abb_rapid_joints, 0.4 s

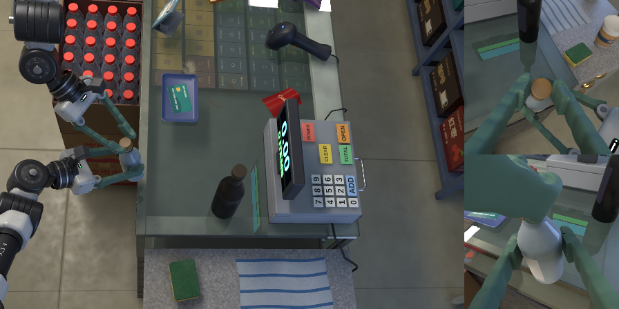R joints 93 26 -119 107 22 -57 77, 632 -28 1055, 84 38 -38, 45 -88 14, 46. L joints 98 21 -85 108 -58 -45 128, 615 -19 1144, 66 -38 -64, -52 -86 -2, 26. Torso joints 552. Camera 663 -552 2309, 15 39 -91, 99 -3 15
T_ROB_R: MoveAbsJ [92.7,26.2,-119.4,107.3,22.1,-56.9,76.6], vmax, fine, tool0;
T_ROB_R: g_MoveTo 46.2;
T_ROB_L: MoveAbsJ [97.8,20.7,-85.4,108.0,-57.7,-45.5,128.3], vmax, fine, tool0;
T_ROB_L: g_MoveTo 26.1;
Set_torso [552.0];

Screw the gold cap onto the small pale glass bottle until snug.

T_ROB_R: MoveAbsJ [92.9,26.1,-119.5,107.6,22.2,-57.2,76.2], vmax, fine, tool0;
T_ROB_R: g_MoveTo 36.7;
T_ROB_L: MoveAbsJ [100.9,17.8,-85.2,103.8,-64.9,-38.5,132.9], vmax, fine, tool0;
T_ROB_L: g_MoveTo 0.0;
